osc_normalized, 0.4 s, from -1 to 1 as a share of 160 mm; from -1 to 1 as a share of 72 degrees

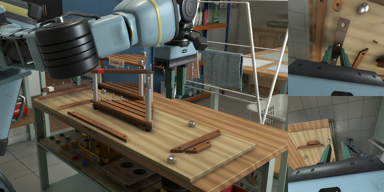R 440 -456 269, 0 0 -100, -91 -41 0, 31. L 380 450 85, 0 0 -100, 32 -95 0, 25. Base. Camera 41 -1185 510, 38 88 -29, 92 -40 0

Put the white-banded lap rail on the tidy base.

[0.000, 0.000, 0.000, 0.000, 0.000, 0.000, 0.43, 0.033, -0.051, 0.109, 0.000, -0.001, 0.014, 0.99, 0.000, 0.000, 0.000]
